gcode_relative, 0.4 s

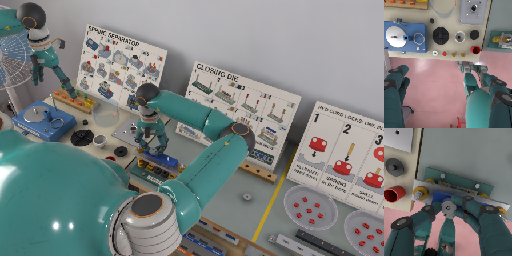R 386 14 933, 0 0 -100, 32 -95 0, 15, tips 0 -18 144, 12 13 146, -12 15 146. L 309 321 1128, 0 0 -100, 0 -100 0, 126, tips 0 75 145, 12 -74 147, -12 -74 147. Base. Camera -233 -458 1794, 63 33 -70, 49 -87 3

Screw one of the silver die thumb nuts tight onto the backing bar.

T1 G91 G1 X-0.1 Y0.5 Z-0.3 A0.1 B-0.6 C-50.5 S0.2
